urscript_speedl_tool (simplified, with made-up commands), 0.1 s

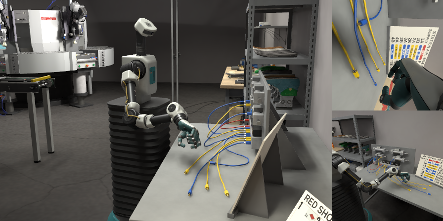R 90 531 1532, -27 62 -74, 95 6 -29, 13, tips 18 27 107, 17 67 108, 6 43 74, -10 40 66, -22 39 59. Base. Camera 651, 0 22 97, 100 1 0

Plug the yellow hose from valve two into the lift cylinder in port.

speedl(in_tool([0.121, 0.014, 0.129, 0.00, 0.00, 0.00]), a=5)
rq_move(220)
set_thumb([0.000, 0.000, 0.000])
set_index([0.000, 0.000, 0.000])
set_middle([0.000, 0.000, 0.000])
set_ring([0.000, 0.000, 0.000])
set_little([0.000, 0.000, 0.000])
set_base([0.000, 0.000, 0.00])
